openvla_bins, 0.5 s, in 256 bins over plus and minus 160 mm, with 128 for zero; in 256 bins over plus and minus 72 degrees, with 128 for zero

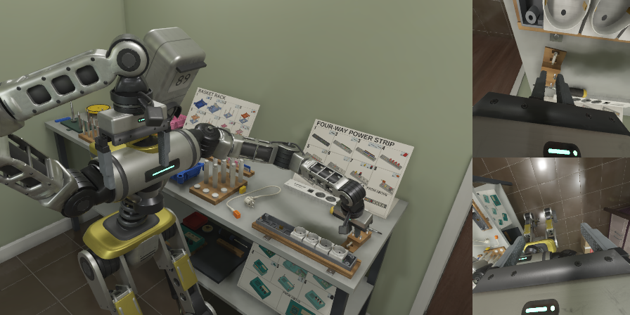R -183 23 649, -5 89 45, -64 31 -70, 110. L 392 248 1163, 25 68 68, -70 -36 62, 20. Base. Camera 793, 5 -89 -45

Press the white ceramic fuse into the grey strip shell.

128 128 128 128 128 128 255 125 156 141 127 128 127 46 128 128 128
